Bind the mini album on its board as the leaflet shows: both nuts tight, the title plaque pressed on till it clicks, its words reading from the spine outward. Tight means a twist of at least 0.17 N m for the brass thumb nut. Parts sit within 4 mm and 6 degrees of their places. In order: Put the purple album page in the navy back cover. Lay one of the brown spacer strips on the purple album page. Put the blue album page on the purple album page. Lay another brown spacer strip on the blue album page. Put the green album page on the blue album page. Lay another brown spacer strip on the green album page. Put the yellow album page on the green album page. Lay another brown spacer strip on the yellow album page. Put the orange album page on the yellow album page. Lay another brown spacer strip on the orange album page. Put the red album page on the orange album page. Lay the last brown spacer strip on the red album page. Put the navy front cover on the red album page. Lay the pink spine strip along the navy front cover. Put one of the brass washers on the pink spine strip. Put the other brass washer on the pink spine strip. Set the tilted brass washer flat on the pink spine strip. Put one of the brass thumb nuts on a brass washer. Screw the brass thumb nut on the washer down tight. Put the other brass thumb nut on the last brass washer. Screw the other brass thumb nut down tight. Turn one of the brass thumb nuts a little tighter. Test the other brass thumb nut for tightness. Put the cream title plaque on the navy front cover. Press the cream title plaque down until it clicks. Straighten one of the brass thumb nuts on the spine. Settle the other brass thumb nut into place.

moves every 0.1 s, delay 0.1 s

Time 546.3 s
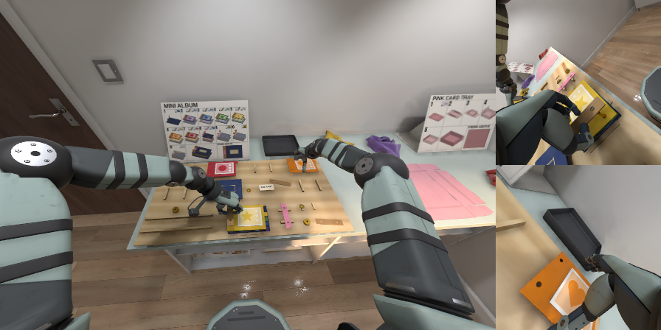C545 R566641398500600502493498600081t513477596i518603596m503603598r490603594e571563308 L487634323500600493400499493010t515477591i515446592m505462552r492464547e421541290

R500507498 L500504499
L500507499
L500511499
L500514499
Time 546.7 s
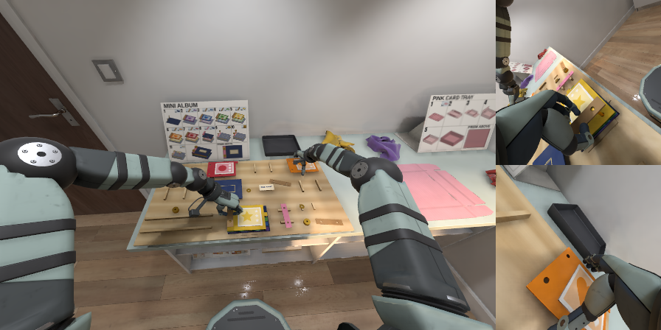C545 R566646398500600502492498600081t513477596i518603596m503603598r490603594e571566308 L486637323499600493400499494010t515477591i515446592m505462552r492464547e421542291

L499513499
L499511498e499511504
hold
L500501499
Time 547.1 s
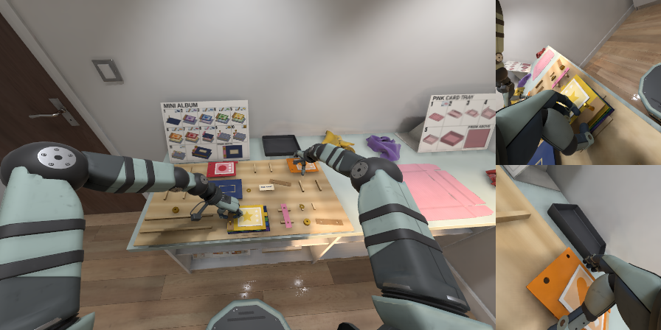C545 R566646398500600502492498600081t513477596i518603596m503603598r490603594e571566308 L486642323499600492400499494010t515477591i515446592m505462552r492464547e422546293

hold
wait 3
R499499498
R498498498
hold
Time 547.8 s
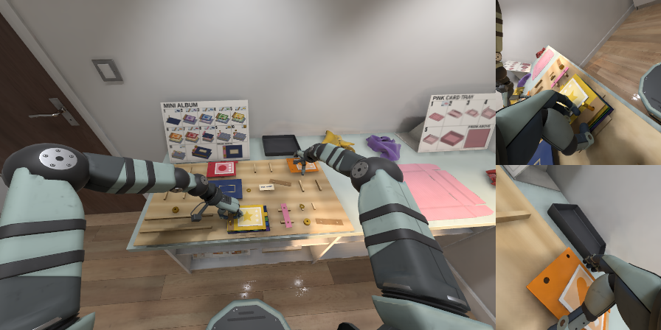C545 R566646398500600502492498600081t513477596i518603596m503603598r490603594e571566308 L486643323499600492400499494010t515477591i515446592m505462552r492464547e422546293

R499499498
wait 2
Rt500503502i500495503m500496502r500497502 L499499499t500498499i501503499
Rt500505503i500493504m500494503r500495503 L499498499t501500500i500501500
Rm500494503r500495503 Lt500501500i500499500
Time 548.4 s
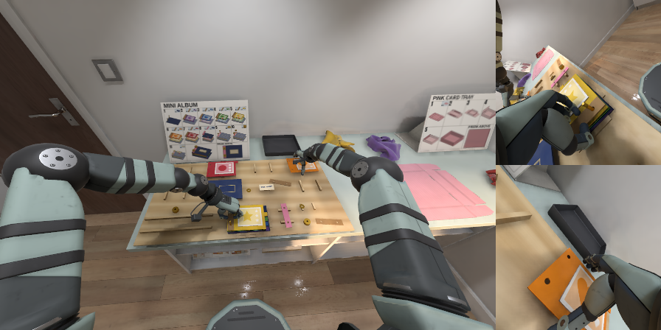C545 R565646398500600502492498600081t513477596i518602597m503602598r490603594e571566308 L486642323499600492400499494010t515477591i515446592m505462552r492464547e422546293

Ri500495503m500495503r500495503 L500498499
Rt500501501i500496503m500496503r500496503 L500494499t499502500i499498500
Rt500501501i500500501m500496503r500496503 L500489499t499504500i499495500m500501504r500501503
Rt500496498i500501499m500495503r500496503 L500483499t499506501i499493500m500500505r500502505
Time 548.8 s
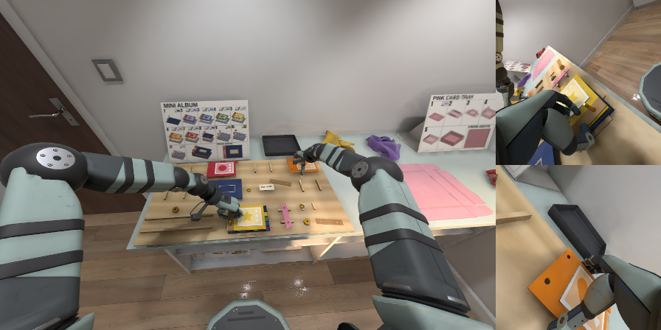C545 R565646398500600502492498600081t513481599i518596601m503596602r490597598e571566308 L486641323499600492400499494011t515478591i515445592m505462552r492464547e422545292

R500499498m500495503r500495503 L500478499t499504500m500500506r500502506
Rt500497498m500495502r500494502 L500480498m500500505r500501505
Rm500494501r500494501 L499487499m500501504
Rm500493501r500495501 L499494499m500501504r500500502
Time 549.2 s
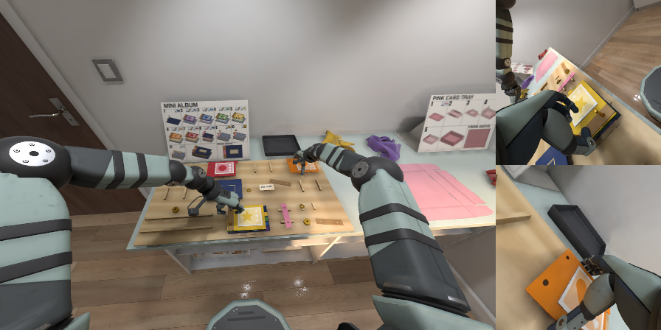C545 R565646398500600503492497600081t513478597i518596600m503592605r490591602e571566308 L486633323499600493400499494020t514483591i514439592m505463559r492466553e421540290

Rm500495500r500501500
Rm500495500 L500499499
Rm500495500r500502500
Rt500502501m500499501r500499500
